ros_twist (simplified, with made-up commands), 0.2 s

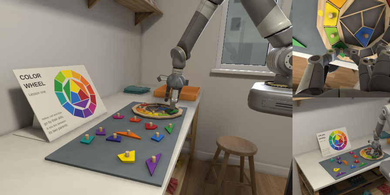R 530 12 69, 9 1 -100, 47 -88 4, 9, tips 0 -16 176, 30 105 171, 0 15 178, -30 105 171. Camera 121 934 341, 52 -82 -23, -84 -54 4

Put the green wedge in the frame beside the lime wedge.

twist: {linear: {x: 0.000, y: 0.000, z: -0.031}, angular: {x: -0.01, y: -0.01, z: -0.01}}
gripper: {position: 0.000}
thumb: {thumb_x: 0.000, thumb_y: 0.000, thumb_z: 0.000}
index: {index_x: 0.000, index_y: 0.000, index_z: 0.000}
middle: {middle_x: 0.000, middle_y: 0.000, middle_z: 0.000}
ring: {ring_x: 0.000, ring_y: 0.000, ring_z: 0.000}
